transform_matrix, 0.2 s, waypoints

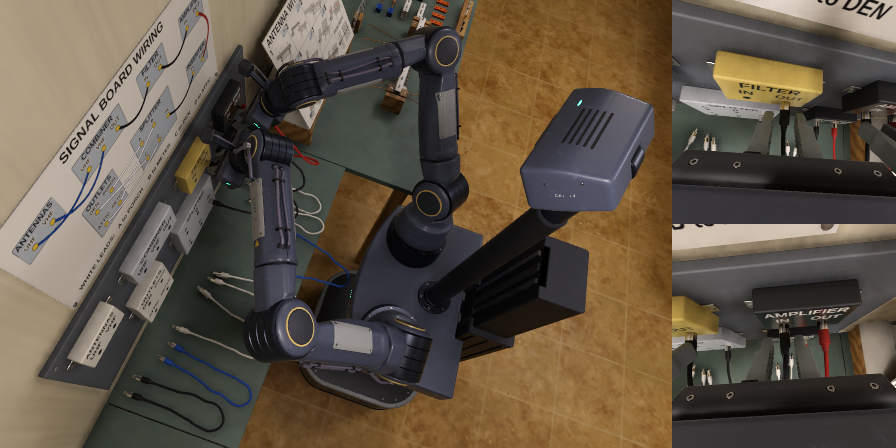R 568 -160 1127, 58 0 -81, -1 -100 0, 24. L 570 -31 1128, 59 -15 -79, -1 -98 17, 24. Base. Camera 286 410 1985, 0 -43 -91, -94 -31 15
right matrix: 0.813 -0.008 0.582 0.568 -0.007 -1.000 -0.005 -0.160 0.582 0.000 -0.813 1.127; gripper: 0.024
left matrix: 0.808 -0.011 0.589 0.570 0.093 -0.985 -0.146 -0.031 0.582 0.173 -0.795 1.128; gripper: 0.024
base: 0.000 0.000 0.000

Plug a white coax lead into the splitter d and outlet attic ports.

right matrix: 0.813 -0.031 0.581 0.556 -0.026 -1.000 -0.017 -0.144 0.581 -0.001 -0.814 1.139
left matrix: 0.808 -0.012 0.589 0.557 0.092 -0.985 -0.147 -0.013 0.582 0.173 -0.795 1.139
